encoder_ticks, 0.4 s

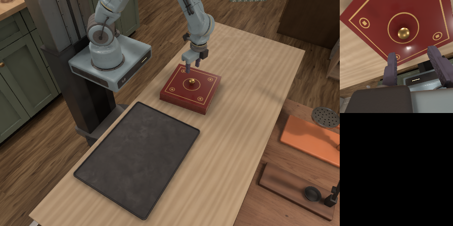R joints -37 30 -34 115 12 48 -8, 499 83 153, 1 0 -100, -29 -96 0, 48. Torso joints 533. Base. Camera 815 -719 881, -30 55 -78, 87 50 1
1626,2387,1656,3359,2182,2599,1956,48,533,0,0,2048

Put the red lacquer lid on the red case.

1621,2378,1650,3351,2164,2620,1960,48,533,0,0,2048
